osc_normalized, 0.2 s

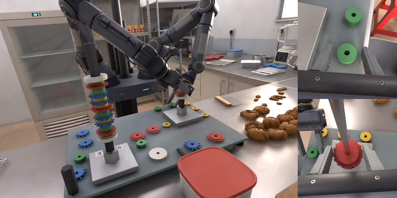R 469 115 966, -12 70 -71, 98 17 0, 53. L 346 136 850, 10 -70 -70, -99 -13 0, 51. Base. Camera 1092 -259 1213, -88 32 -36, 37 92 -8

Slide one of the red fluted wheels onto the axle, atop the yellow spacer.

[0.002, 0.000, 0.000, 0.000, 0.000, 0.000, -0.22, -0.001, 0.002, -0.004, 0.000, 0.000, 0.000, 0.52, 0.000, 0.000, 0.000]
